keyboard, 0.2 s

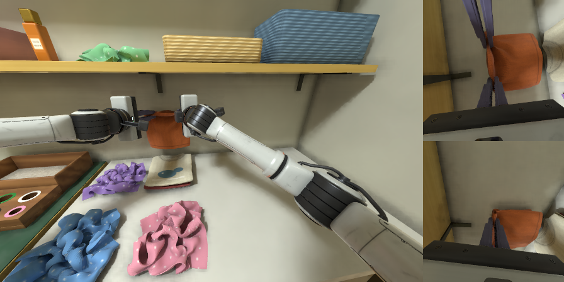R -128 141 573, -41 16 90, 3 99 -16, 7. L -240 142 554, 11 16 98, 2 99 -16, 7. Base. Head 0 25. Camera 1180, 0 42 91, 100 0 0

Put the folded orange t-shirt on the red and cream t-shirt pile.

R> a1 f15 w2 k1 l1 x3 L> f14 w3 k1 l1 x2
